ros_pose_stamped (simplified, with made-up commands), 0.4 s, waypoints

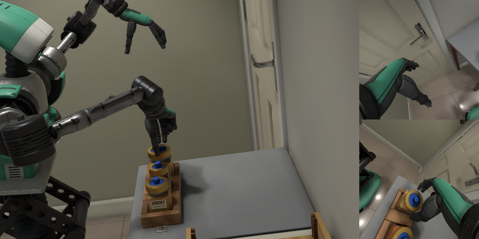R 423 -184 1023, 0 -1 -100, 19 98 -1, 71, tips 15 3 124, 23 90 126, 6 90 125, -10 40 66, -21 39 60. L 424 169 1220, 0 0 -100, -100 0 0, 96, tips 15 12 123, 21 -106 124, 4 -106 125, -13 -107 122, -28 -104 102. Base. Camera 451 -1587 1623, 3 93 -36, 99 -8 -14
right_pose: {position: {x: 0.4229, y: -0.1838, z: 1.0230}, orientation: {x: -0.094, y: -0.996, z: 0.003, w: 0.001}}
right_gripper: {position: 0.0714}
right_thumb: {thumb_x: 0.0151, thumb_y: 0.0033, thumb_z: 0.1241}
right_index: {index_x: 0.0234, index_y: 0.0897, index_z: 0.1256}
right_middle: {middle_x: 0.0060, middle_y: 0.0896, middle_z: 0.1252}
right_ring: {ring_x: -0.0098, ring_y: 0.0398, ring_z: 0.0662}
right_little: {little_x: -0.0211, little_y: 0.0386, little_z: 0.0599}
left_pose: {position: {x: 0.4238, y: 0.1688, z: 1.2205}, orientation: {x: -0.707, y: 0.707, z: 0.000, w: 0.000}}
left_gripper: {position: 0.0960}
left_thumb: {thumb_x: 0.0151, thumb_y: 0.0120, thumb_z: 0.1231}
left_index: {index_x: 0.0211, index_y: -0.1057, index_z: 0.1242}
left_middle: {middle_x: 0.0040, middle_y: -0.1062, middle_z: 0.1253}
left_ring: {ring_x: -0.0125, ring_y: -0.1069, ring_z: 0.1215}
left_little: {little_x: -0.0281, little_y: -0.1044, little_z: 0.1022}
base: {forward: 0.0000, left: 0.0000, turn_left: 0.000}

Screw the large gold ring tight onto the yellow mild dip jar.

right_pose: {position: {x: 0.4239, y: -0.1810, z: 1.0202}, orientation: {x: 0.346, y: -0.938, z: 0.002, w: 0.000}}
right_thumb: {thumb_x: 0.0147, thumb_y: 0.0030, thumb_z: 0.1241}
right_index: {index_x: 0.0234, index_y: 0.0896, index_z: 0.1256}
right_middle: {middle_x: 0.0060, middle_y: 0.0895, middle_z: 0.1251}
right_ring: {ring_x: -0.0099, ring_y: 0.0398, ring_z: 0.0660}
right_little: {little_x: -0.0208, little_y: 0.0386, little_z: 0.0600}
left_pose: {position: {x: 0.4241, y: 0.1690, z: 1.2203}, orientation: {x: -0.707, y: 0.707, z: 0.000, w: 0.000}}
